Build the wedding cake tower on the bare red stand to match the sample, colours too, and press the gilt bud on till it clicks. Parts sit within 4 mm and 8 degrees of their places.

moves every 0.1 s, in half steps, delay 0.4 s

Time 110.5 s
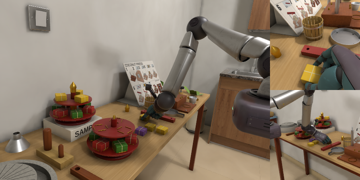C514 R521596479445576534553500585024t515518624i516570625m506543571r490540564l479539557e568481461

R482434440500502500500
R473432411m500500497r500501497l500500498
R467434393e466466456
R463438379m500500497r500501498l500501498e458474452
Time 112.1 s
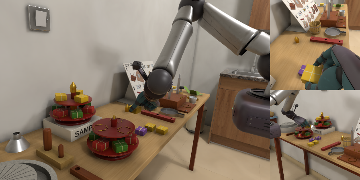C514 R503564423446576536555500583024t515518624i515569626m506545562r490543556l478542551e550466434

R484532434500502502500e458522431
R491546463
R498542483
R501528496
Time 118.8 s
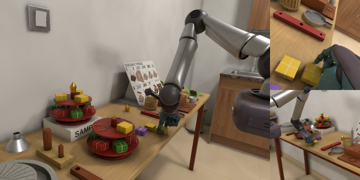C514 R538596445482597513557500582040t515509624i515584626m506544574r490540566l479539560e564476455

Rt500504500i500493500
Rt500504500i500494500
Rt500504500i500493500
Rt501500500i500497499
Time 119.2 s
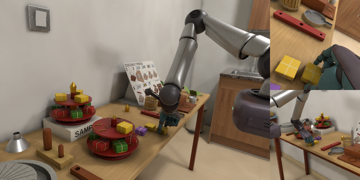C514 R538596445482597513557500582030t515515624i515577626m506544574r490540566l479539560e564476455

Rt501505499i501493498m500500499r500500499l500500499
Rt501510498i501490497m500500497r500500497l500500498
Rt500513498i501489498l501500497
Rm500500497r500500497
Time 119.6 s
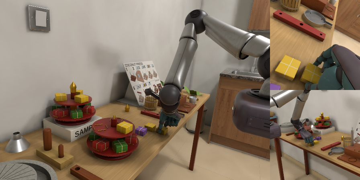C514 R538596445482597513557500582026t515518625i515572626m506544574r490540566l479539560e564476455

R502490500i501489498m500500497r500500497l501501497
R502472500t501511498m500500497r500500497
R500450498500494500500m500500497r500500497l500500498
R497434497500484500500m500500497r500500497l500500498
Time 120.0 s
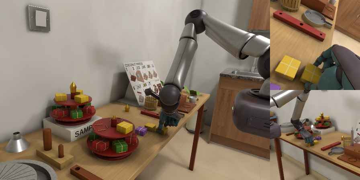C514 R538596445482597513557500582024t515518624i515570625m506544572r490540564l479539558e564476455

R483424487500474500500
R458416471500464500500m500500497r500501497l500501498
R433416454500460500500
R412418440500462500500m500500497l500501498e498452460
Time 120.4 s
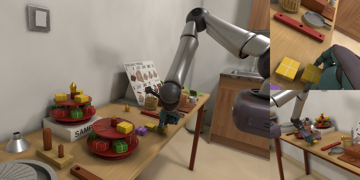C514 R538591445482597513556500583023t515519624i515570625m506544568r490540560l479539555e567470454

R399424433500464500500
R394430430500468500500m500501498r499501499l500501499
R391434427500466500500
R389436424500464502500
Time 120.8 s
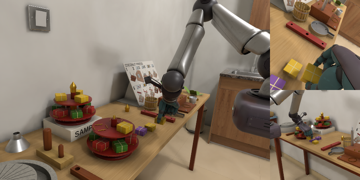C514 R533580441480597510543500590023t515519624i515570625m506544565r490541558l479540552e569462450

R389438424500462502500r500502499l500501500
R389438424500462502500e471496468
R389438426500464502500e469502469
R389440426500466500500e464508470
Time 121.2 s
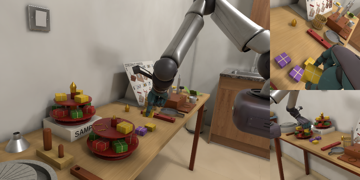C514 R515568430479598506523499597024t515519624i515570625m506545563r490542556l478541551e565457442

R387444426500464500500
R385452423500462500500
R394472430500458502500
R412498440500454502500
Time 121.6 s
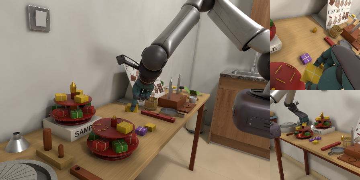C514 R497559418478597501503500600024t515519624i515570625m506545563r490543556l478542551e560456437

R439528458500456502500
R465556477500460502500
R484570490500468502500
R497570497500474502500
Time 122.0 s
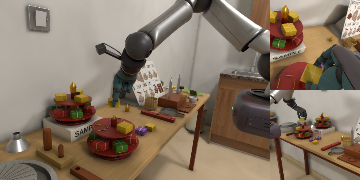C514 R481553407478598497486500599024t515519624i515570625m506545563r490543556l478542551e555458433

R502554500
R504532501500490500500
hold
hold
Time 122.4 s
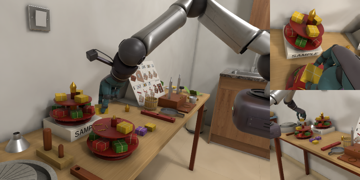C514 R473559402479598493465500594024t515519624i515570625m506545563r490543556l478542551e551463433

hold
hold
R502506500
R500514500
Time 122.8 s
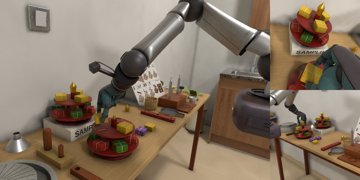C514 R473566402480598491458500591024t515519624i515570625m506545563r490543556l478542551e549466434

R500522502500498500500t500511498
R500524502
R501524502e492522508
R502522500
R504518501
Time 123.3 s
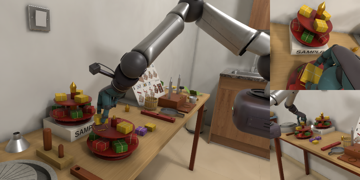C514 R473568402480598491458500591024t515519624i515570625m506545563r490543556l478542551e549468434

R504514501
hold
hold
hold
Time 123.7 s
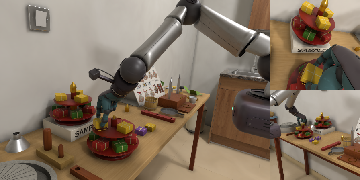C514 R473572402480598491457500590024t514519624i515570625m506545563r490543556l478542551e547471434

hold
R502498500t500508499i502491498
Rt500503500i501497500
R502496500t500499500i500501500
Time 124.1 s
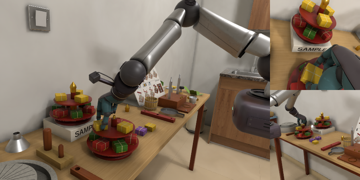C514 R473573402480598491457500590024t514519624i515570625m506545563r490543556l478542551e547471434

R502492500t500497500i499503500
R502480500t500495500i499505500
R502464499498498501500t501488500i500515500m500499505r500498504l501498503
R504442501495492505500t501492500i501512500m500499506r500499503l500499503
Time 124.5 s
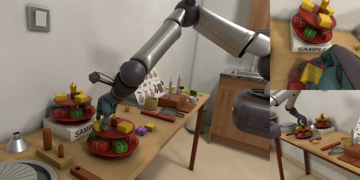C514 R473573402480598491457500590025t514518624i515571626m506545563r490543556l478542551e547471434

R507430504491484510500t501496500m500500507r500498507l500499504
R515432514486476515500t500501500i500501500m500500506r500499504l500499502
R528444530482470520500m500500505r500500504l501498504
R547468549480464522500t500501500m500499504r500500502e611472584
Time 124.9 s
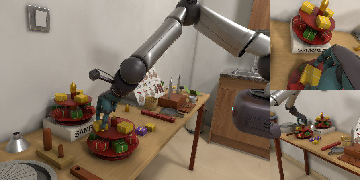C514 R473570402480597490456500590038t514510624i514581626m506544565r490542558l478541552e548470434

R568492567478462523500r500500502l501499503
R585520581478464521500m500500501r500500502
R595536588480466522500r500500502l500500502e645540613
R601550592480466522500r500499501e656572618
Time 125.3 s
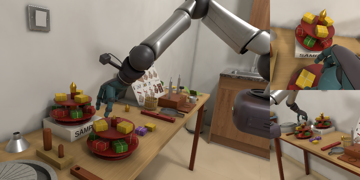C514 R475560405473594479444502583040t515509624i515584626m506544573r490541563l479539557e561461443

R602558592480466522500r500499501e671598616
R602562594480466522500e682616602
R600562594480466522500e684622578
R600562594483472518500
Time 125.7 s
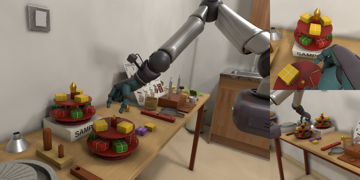C514 R488564418468588464429503570040t515509624i515584626m506544574r490541566l479539559e582465460

R598562593488478514500
R599562591
R595560588
R587556580498498501500
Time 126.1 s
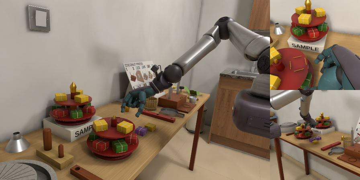C514 R501572430467580450418502558040t515509624i515584626m506544574r490540566l479539560e603478472

R579550572
R563540559
R550532546
R532520529
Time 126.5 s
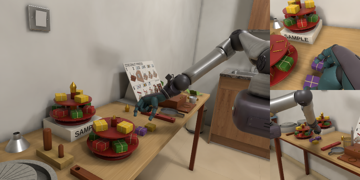C514 R516581444467577445414500552040t515509624i515584626m506544574r490540566l479539560e625490475

hold
hold
hold
hold
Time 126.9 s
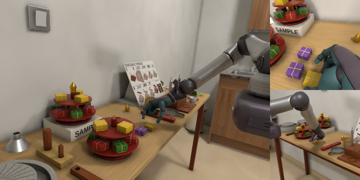C514 R525588453467576444414500551040t515509624i515584626m506544574r490540566l479539560e635495474

hold
hold
hold
R499498496
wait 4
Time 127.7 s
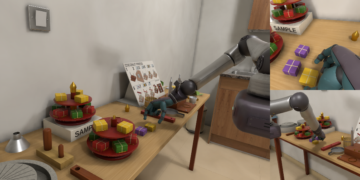C514 R526589454467576444414501552040t515509624i515584626m506544574r490540566l479539560e637495473

R499508496
R498516493502500500500
R495528488
R493534486
R493534486
R495528488
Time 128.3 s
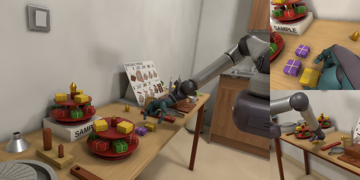C514 R526589454467576444414501552040t515509624i515584626m506544574r490540566l479539560e637496473

R498518491
hold
hold
hold
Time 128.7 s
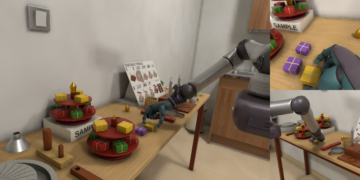C514 R525594453467577445414500551040t515509624i515584626m506544574r490540566l479539560e636501474

hold
Rt500505500i500496499
hold
Ri500495500
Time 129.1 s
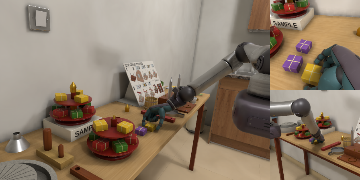C514 R525596452467577445414500552040t515509624i515584626m506544574r490540566l479539560e636504475

Rt500504500i500495500
Ri500495500
Rt500504500i500495500
Rt500504500i500495500
Rt500504500i500496500
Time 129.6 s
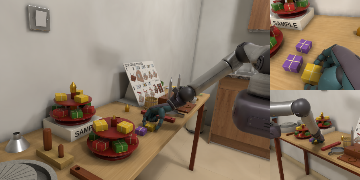C514 R525596452467577445414500552033t515514624i515580625m506544574r490540566l479539560e636504475

Rt500504500i500495500
Rt500501500i500498500
Rt501505499i501494499m500500499r500500499l500501499
Rt501510498i502490498m500500497r500500497l501500497
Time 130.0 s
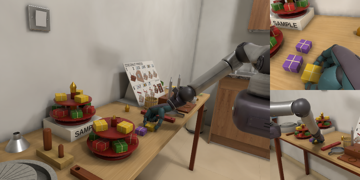C514 R525596452467577445414500551026t515518624i515574625m506544574r490540566l479539560e636504475

R500496498t501511498i502489498
R500480498t500512498i501489498m500500497r500500497l501501497
R499460498500498500500i501489498m500500497r500500497l501500497
R493436494500490500500t501511498m500500497r500500497
R481418485500482500500m500500497r500500497l500500498
R457410466500474500500
